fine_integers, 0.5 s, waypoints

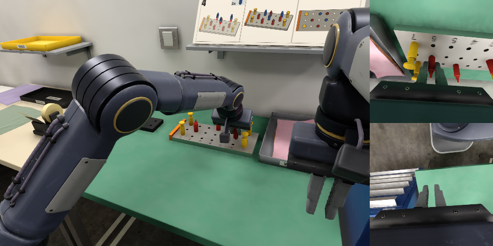R 285 -254 172, 0 0 -100, 0 100 0, 13. L 642 -45 48, 58 0 -82, 0 100 0, 14. Base. Camera 4 -190 451, 77 40 -49, 43 -90 -7
28489,-25448,17192,53,31411,56,1316,64198,-4475,4827,29,25284,-28,1446,0,0,0

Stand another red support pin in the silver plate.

28489,-25457,17190,53,31412,46,1316,64145,-4399,4204,31,25283,-27,46,1,-15,-2
